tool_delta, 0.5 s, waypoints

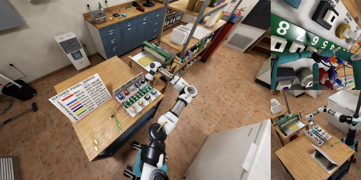R 66 837 561, -45 79 -41, -60 -61 -51, 28, tips 0 -20 199, 18 10 199, -18 10 199. Base. Head -71 56. Camera 902, 0 83 56, 100 0 0

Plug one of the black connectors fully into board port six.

R500505492517500500499t500500501i499500500m501500500 B500500500
